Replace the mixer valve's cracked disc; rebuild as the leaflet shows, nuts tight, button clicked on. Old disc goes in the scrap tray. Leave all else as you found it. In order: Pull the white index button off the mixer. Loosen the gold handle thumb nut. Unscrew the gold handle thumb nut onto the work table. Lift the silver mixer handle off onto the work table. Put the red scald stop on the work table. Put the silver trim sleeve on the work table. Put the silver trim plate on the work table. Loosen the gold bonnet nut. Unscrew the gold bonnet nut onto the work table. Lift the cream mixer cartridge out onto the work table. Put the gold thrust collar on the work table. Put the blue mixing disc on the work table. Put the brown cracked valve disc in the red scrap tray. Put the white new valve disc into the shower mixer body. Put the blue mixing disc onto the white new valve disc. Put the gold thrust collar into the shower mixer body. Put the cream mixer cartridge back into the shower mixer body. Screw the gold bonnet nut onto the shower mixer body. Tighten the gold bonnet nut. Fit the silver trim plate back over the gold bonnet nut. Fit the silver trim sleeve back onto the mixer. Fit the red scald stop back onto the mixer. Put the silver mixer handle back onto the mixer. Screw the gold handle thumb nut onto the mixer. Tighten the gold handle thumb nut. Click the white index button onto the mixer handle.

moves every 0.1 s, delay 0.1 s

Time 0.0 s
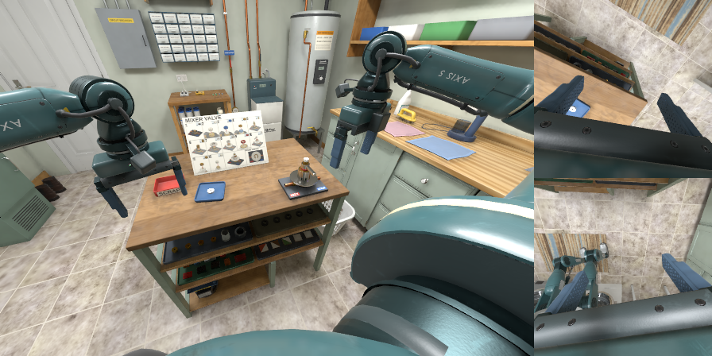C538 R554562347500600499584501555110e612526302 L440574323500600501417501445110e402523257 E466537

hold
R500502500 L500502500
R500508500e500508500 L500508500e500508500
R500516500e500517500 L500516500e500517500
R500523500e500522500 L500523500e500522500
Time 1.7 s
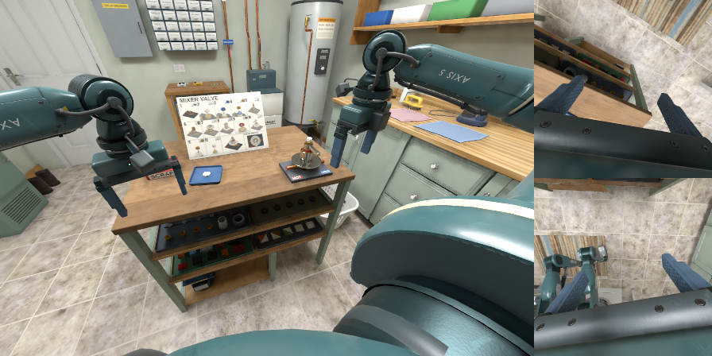C538 R554562347500600499584501555110e611526302 L440574323500600501417501445110e402523257 E466537

hold
hold
B501498499
B504495497
B506492494
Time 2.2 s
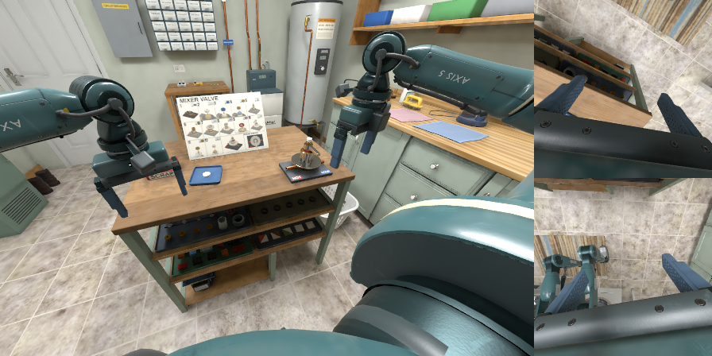C538 R554562348500600499584501555110e612526303 L440574323500600501417501445110e402523258 E466537

B509488491
B511484489
B514481487
B516479484
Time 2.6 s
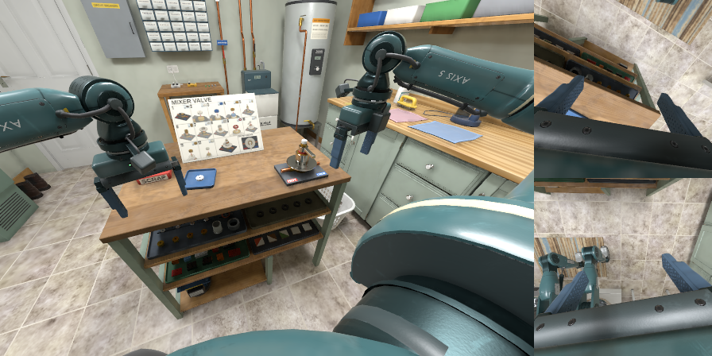C537 R554562348500600500584501555110e612526303 L440574323500600501417501445110e402523257 E466537

B518476482
B519473481
B521470479
B523468477
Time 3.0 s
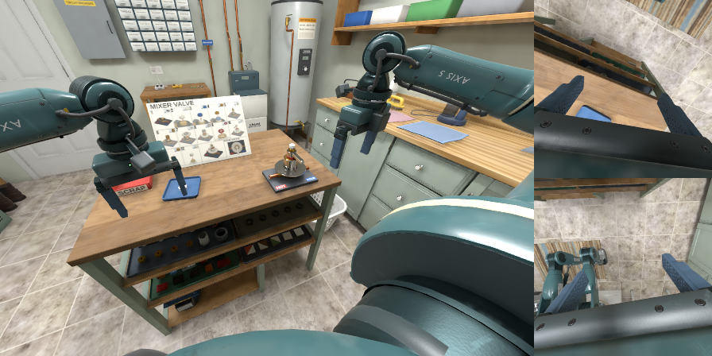C537 R554562348500600499584501555110e612526302 L440574323500600501417501445110e402523257 E466537

B524466476
B525464475
B526463474
B527462473
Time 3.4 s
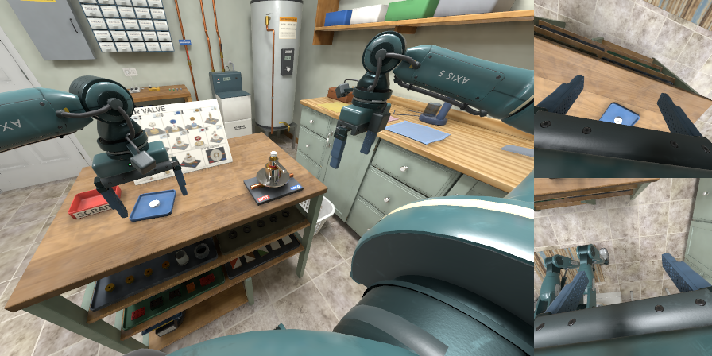C538 R554562348500600499584501555110e612526302 L440574323500600501417501445110e402523257 E466537

B528461472
B528460472
B528460472
B528461472
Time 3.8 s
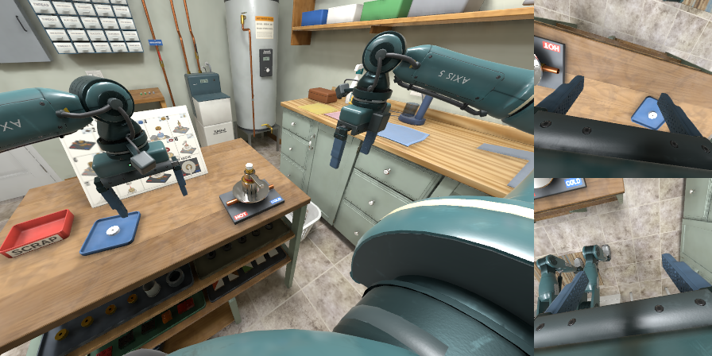C538 R554562347500600499584501555110e612526302 L440575323500600501417500445110e402523257 E466537

B528461472
B527462473
B526463473
B525464474
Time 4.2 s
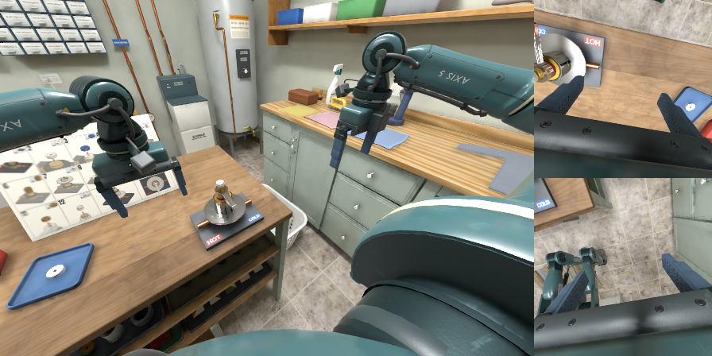C538 R554562347499600499584501555110e612526302 L440575323500600501417500445110e402523257 E466537

B524466476
B523468478
B521471479
B519473480
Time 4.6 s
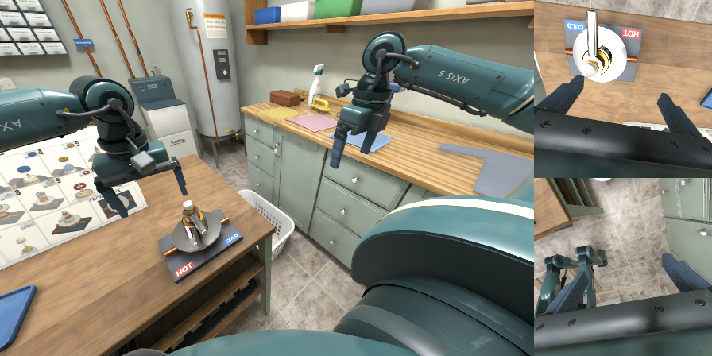C538 R554563347499600499584501555110e611526302 L440575323500600501417500445110e402523257 E466537

B518476482
L500500500 B516478485
B514482487
B511485489
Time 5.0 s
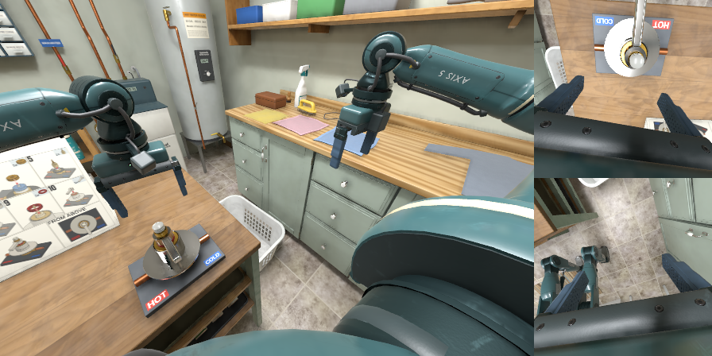C538 R554563347499600499584501555110e611526302 L440575323500600501417500445110e402523257 E466537

B508488492
B506491494
B504495496
hold
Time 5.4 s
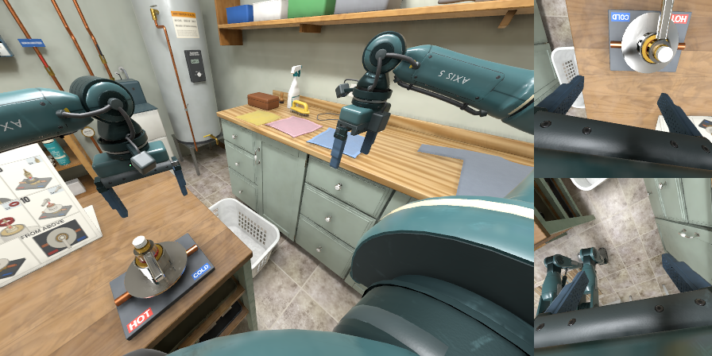C538 R554563347499600499584501555110e611526302 L440575323500600501417500445110e402523257 E466537

hold
hold
hold
hold
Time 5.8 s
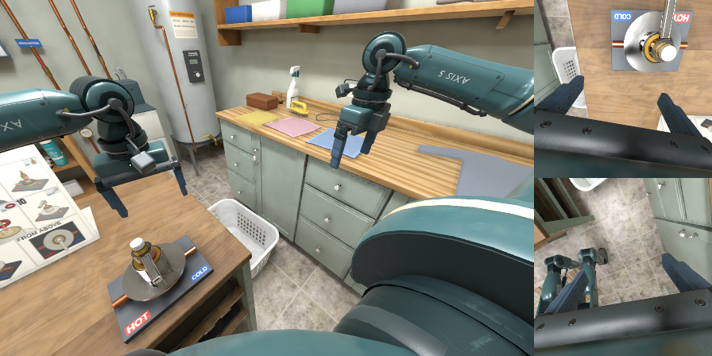C538 R554562348500600499584501555110e611526302 L440575323500600501417501445110e402523257 E466537

E512502
E538508
E572514
E603521
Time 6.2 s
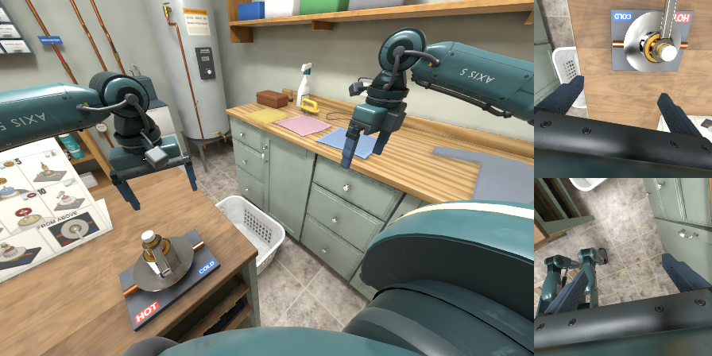C539 R564562343500600499588501547110e617526293 L448574328500600501412501452110e405523266 E471538

E620524
E620524
E601520
E568513
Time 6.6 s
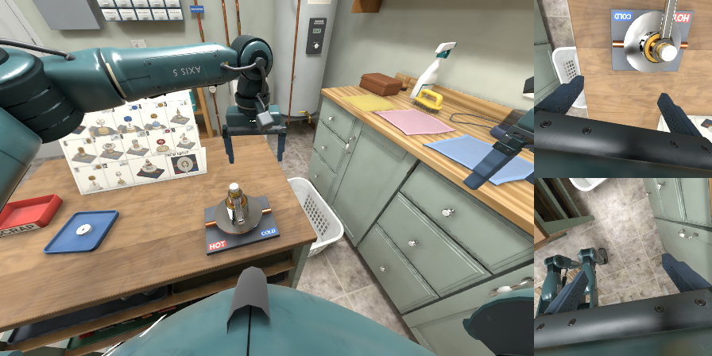C544 R611560300499600500600501500110e634523231 L502572342501600501400501500110e435521308 E500544

hold
hold
hold
hold
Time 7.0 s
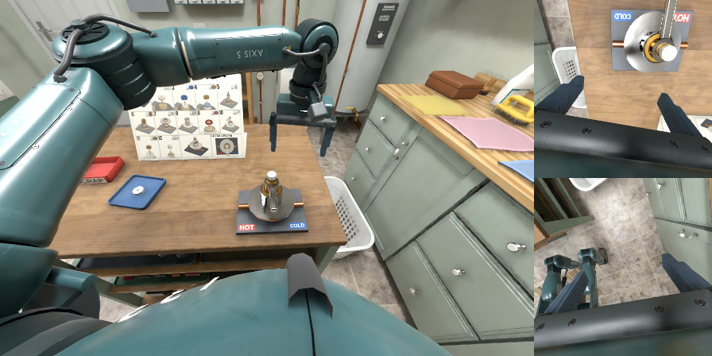C546 R622559280499600500598501482110e633523208 L522571340501600501401501517110e450520319 E510546

hold
hold
L495500496500492500460
L490500492500484500460
L486500490500481500460
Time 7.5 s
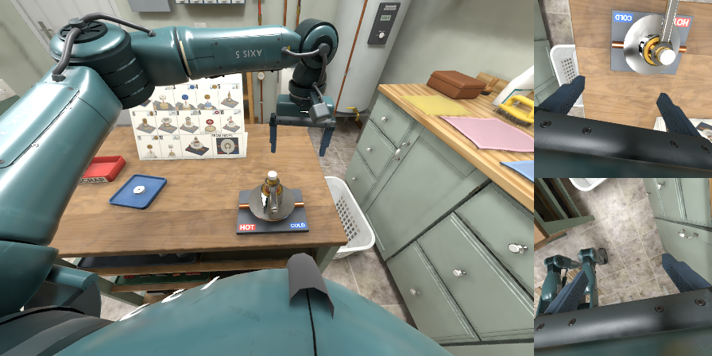C546 R622559280499600500598501482110e633523208 L521571339501600501400500509103e449520319 E510546

L483500488500481500460
L482500486499481501460
L481500485499481501460
L482500486500481500468
